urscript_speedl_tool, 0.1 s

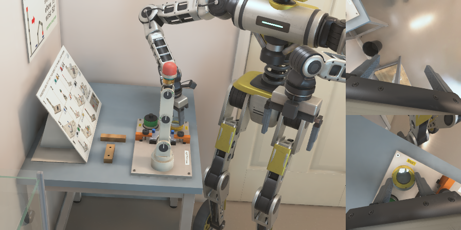R 80 883 1451, 16 98 13, 65 0 -76, 53. L 336 583 905, 0 100 0, 84 0 -55, 110. Base. Camera 936, 4 51 86, 100 -8 0

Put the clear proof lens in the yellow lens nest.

speedl(in_tool([-0.008, 0.000, 0.027, 0.00, 0.00, 0.00]), a=5) # right
rq_move(160) # right
speedl(in_tool([0.000, 0.000, 0.000, 0.00, 0.00, 0.00]), a=5) # left
rq_move(0) # left
set_base([0.000, 0.000, 0.00])
